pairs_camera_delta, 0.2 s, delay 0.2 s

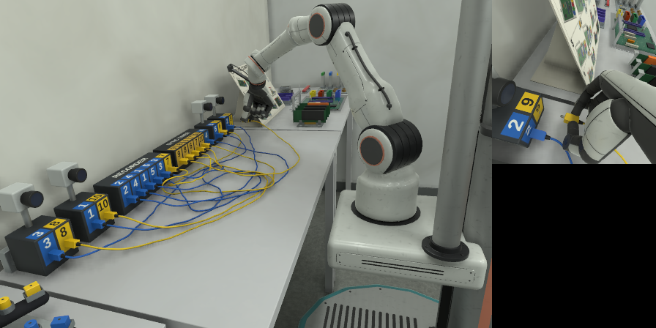R 4 -176 1521, -32 88 34, 45 -18 87, 1, tips 25 51 154, 27 82 157, 9 64 89, -15 61 80, -31 59 72. Base. Camera 429, -8 -93 -36

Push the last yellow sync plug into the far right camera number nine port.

position x=-33 y=+13 z=+20 rotation rx=-0.6 ry=-5.7 rz=-0.5 grip=-1 thumb thumb_x=+1 thumb_y=+11 thumb_z=-5 index index_x=+1 index_y=-11 index_z=-6 middle middle_x=+0 middle_y=+0 middle_z=+0 ring ring_x=+0 ring_y=+0 ring_z=+0 little little_x=+1 little_y=+0 little_z=+0 | base forward=+0 left=+0 turn_left=+0.0
